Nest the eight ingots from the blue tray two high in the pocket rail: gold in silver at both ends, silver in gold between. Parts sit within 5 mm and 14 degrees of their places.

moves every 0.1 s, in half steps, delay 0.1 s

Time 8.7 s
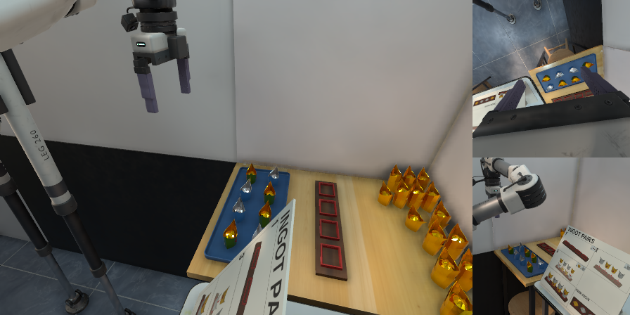C533 R465549381500600500536500593110e445506294

hold
B502498506
B508494521
B515490538
B519488547
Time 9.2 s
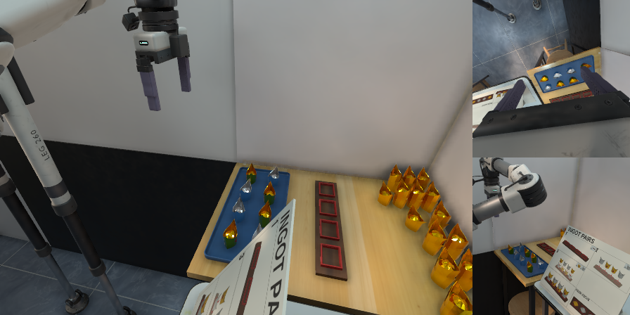C533 R465548384500600500532500595110e447506296

B518488545
B512491533
hold
hold
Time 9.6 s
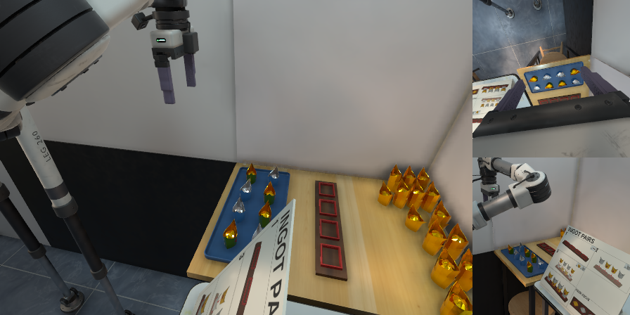C533 R468549394500600500521500598110e461506304

hold
hold
hold
hold
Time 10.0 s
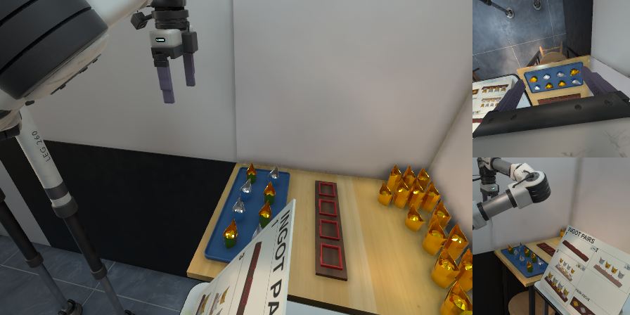C533 R468549394500600500521500598110e461506305

hold
hold
R504502501500506500500
R515508503502516501500
R527514507502532501500e506508505
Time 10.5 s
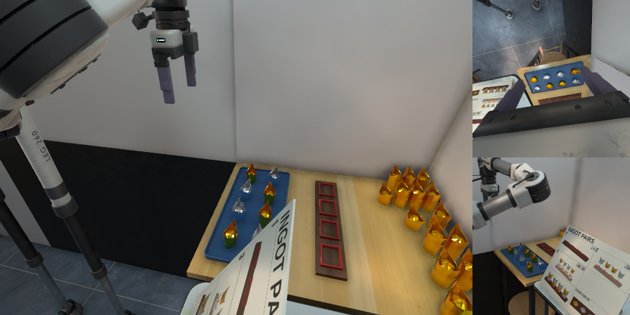C533 R468549394500600500523500597110e461506305

R541522508502546501500e511514505
R553530509502560504500e511514505
R561538508502572504500e511514508
R568546505500580503500e513518509
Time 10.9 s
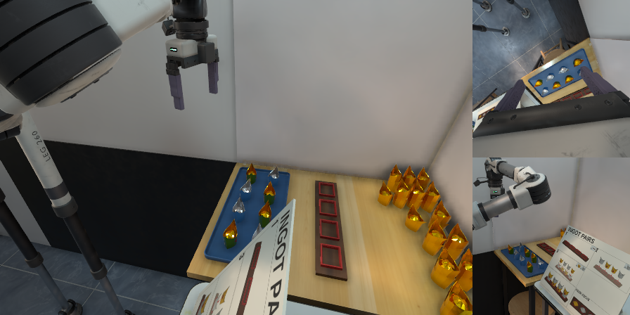C533 R478554396498600502559500581110e463508306

R573552502499584502500e515520511
R574556497500584500500e511516508
R570558492498582499500e511518508
R567556487497576498500e511518508
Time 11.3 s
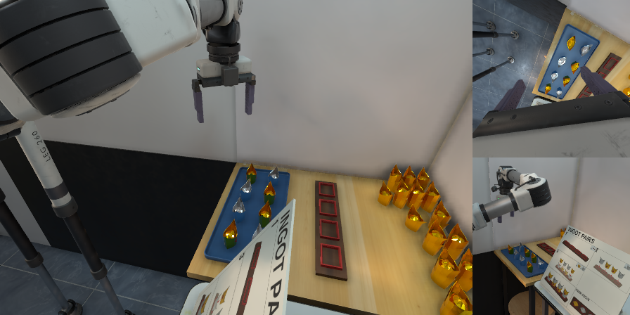C533 R493566396498600503595501531110e466512308

R559552486497568498500e510516507
R548542485497556498500e508514506
R534532488497542498500e505508504
R521522491497528498500
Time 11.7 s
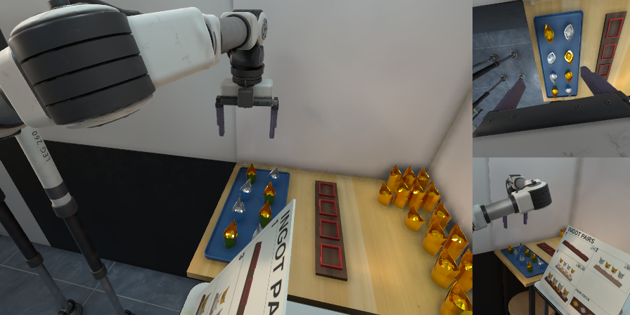C533 R505576393499600501599501485110e468516310

R511510495
hold
R500500500501500498500
R500500500
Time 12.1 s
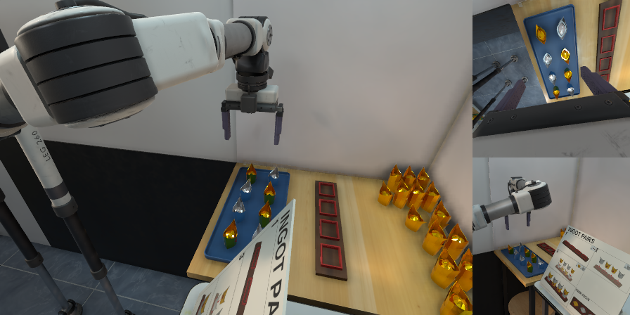C533 R507578392500600500597500476110e468516310

R500500500500500500460
R509514509506502499460
R523540522512508497460
R538564533516512495500
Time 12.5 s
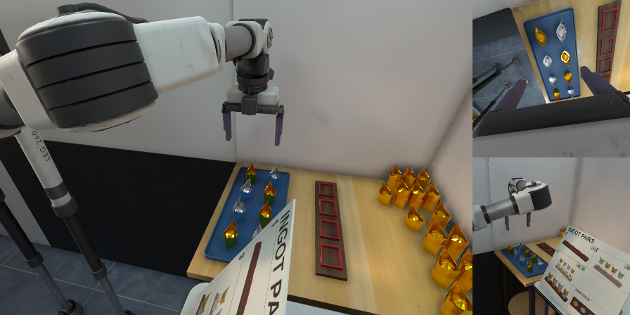C533 R508580394501600503597500475110e469517310

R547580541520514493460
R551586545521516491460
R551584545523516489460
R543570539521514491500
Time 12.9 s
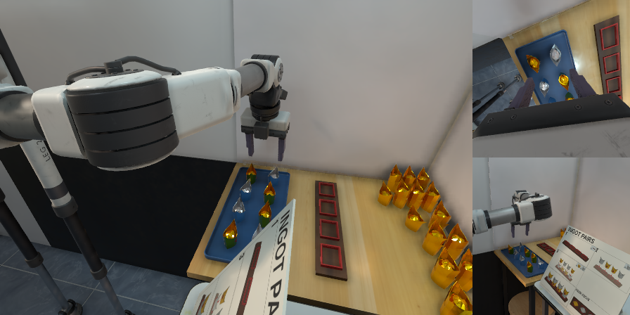C533 R517595401506599515594500465070e472528312

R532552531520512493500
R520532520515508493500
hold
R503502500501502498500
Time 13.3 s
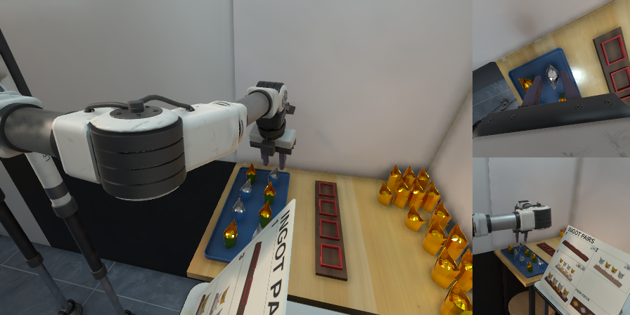C533 R524607408513595528590500457037e474539313

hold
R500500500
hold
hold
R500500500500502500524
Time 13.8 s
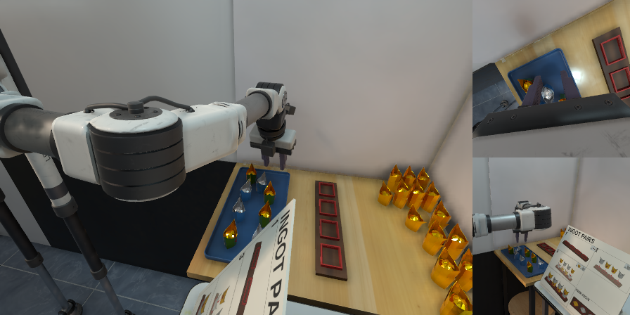C533 R525607408513595528590500456037e474539313

R497498498499512502500
R495498496499522504500
R495496494498526506500
R495496494498530506500
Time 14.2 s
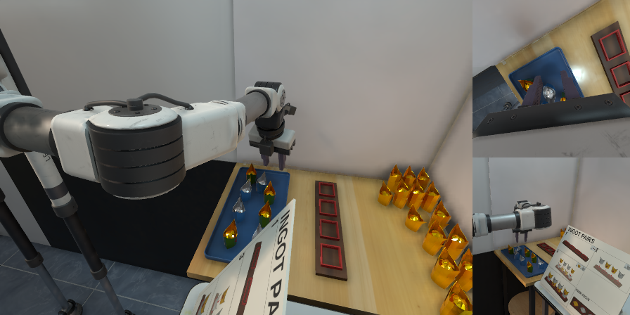C533 R524607408514595526587501451037e474538313

R494496495498532506500
R492496494497532508500
R491494491497534508500
R491494491497534508500
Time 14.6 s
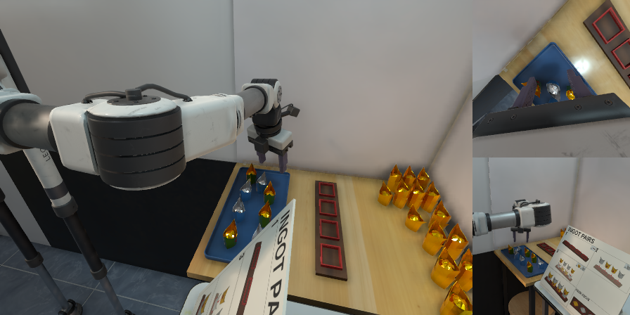C533 R523606407515596522574504433061e474535314

R491494491497536508500
R490494493497536508500
R490494493497536508500
R489494492497536508500
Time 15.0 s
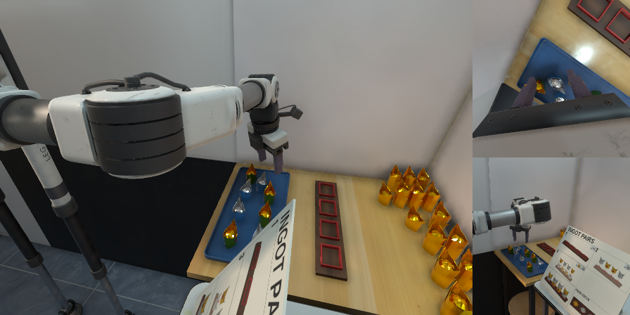C533 R521605404514598515551506414061e474532314

R489496492497536508500
R490496493497538508500
R492496494496538509500
R492496494497536508500
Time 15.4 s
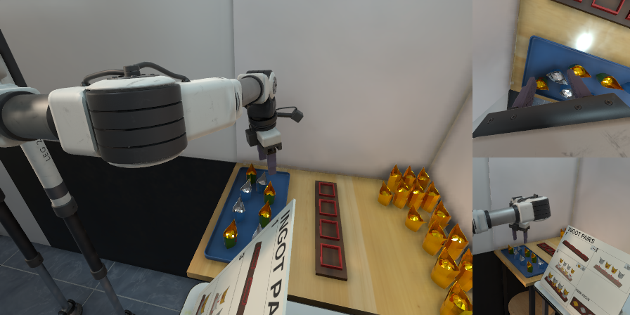C533 R519604403512599510528506404061e474530316

R492496494497534508500
R492496494497534508500
R492496494497534508500
R494498495497534508500
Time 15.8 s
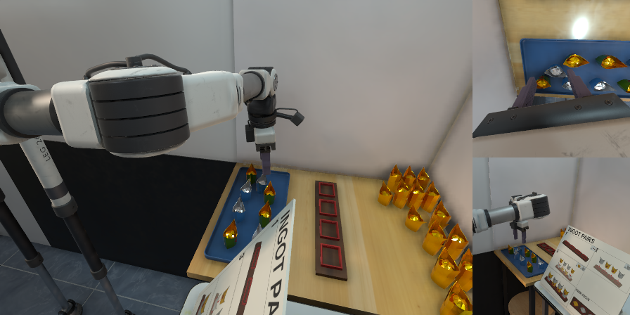C533 R517603401507600504498504400061e475528318

R495498496497532508500
R495496496498530506500
R495496496498528506500
R495498496498526506500
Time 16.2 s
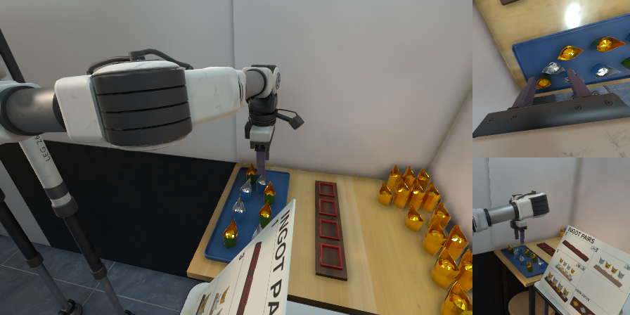C533 R515602401503600501474502404061e475527319

R497500498499516504500
hold
hold
hold
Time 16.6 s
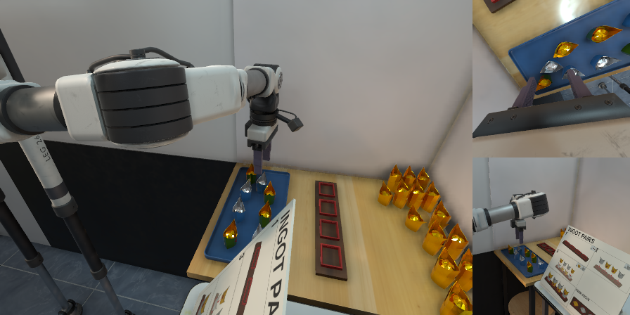C533 R515602400500600500462500408061e475527320

R500520500500498500500
R500540497
R500546497500498500500
R500540500
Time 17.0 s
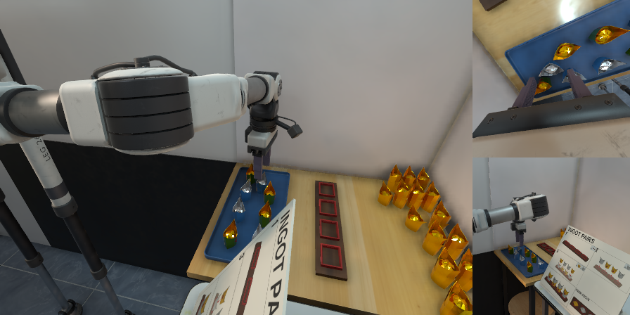C533 R515607400500600500463500407061e476529320

R500530500
R500522500
R500512500
hold
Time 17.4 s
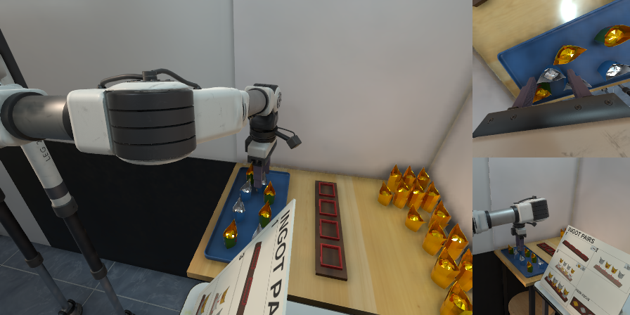C533 R515613400500600500463500407061e476533320

hold
R500498500500500500494
hold
hold
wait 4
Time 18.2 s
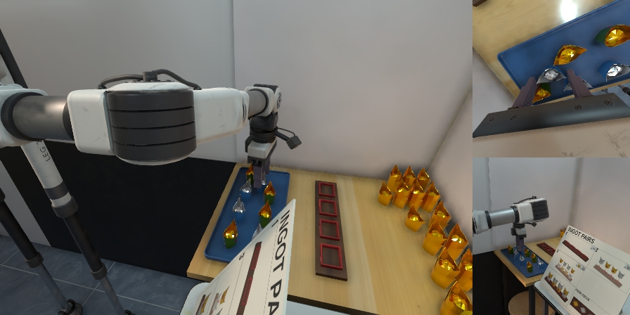C533 R515613400500600500463500407059e476533320

hold
R500496500
R500476500
R503452500
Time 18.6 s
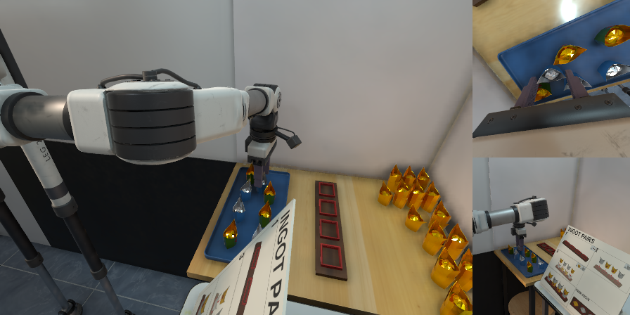C533 R515612400500600500463500407055e476533320

R523434499500498500500
R548430498500496500500
R578452495500494500500
R599480493500494500500
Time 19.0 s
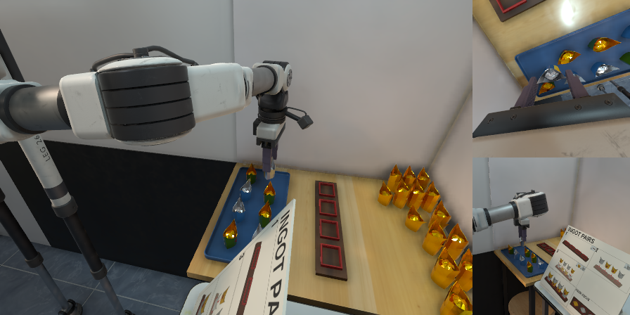C533 R522599399500600500465500406055e476527321

R609498493500492500500
R611502494500492500500
R606502494498492499500
R599500493500492497500
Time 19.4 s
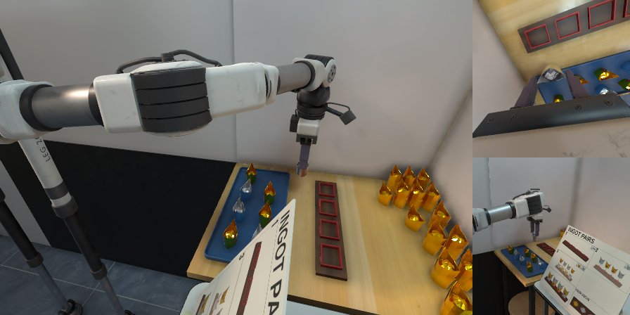C533 R545598398499600500470500405055e480531333

R581502495500492497500
R558502495500492497500
R530502497
hold
